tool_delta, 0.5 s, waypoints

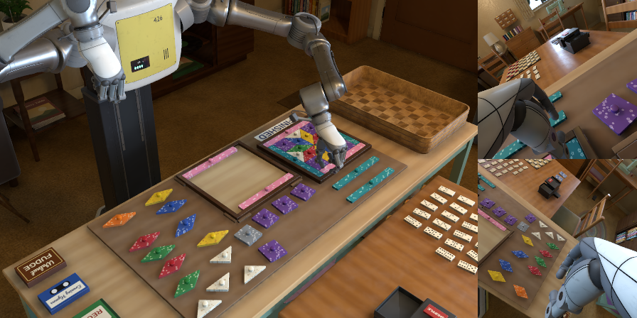R -317 639 1112, -27 93 26, 65 37 -66, 11, tips 17 31 122, 18 70 123, 7 47 80, -10 44 71. L 276 1037 1326, -5 99 -11, -65 5 76, 11, tips 17 -32 122, 18 -70 124, 7 -47 80, -11 -43 71. Base. Camera 1092, 0 60 80, 100 0 0

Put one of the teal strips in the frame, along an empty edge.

R500500500500500500501t500500500i499500500m500500500r500500500 L402461498499498501501t500501500i501500500m500500500r500500500 B500500500
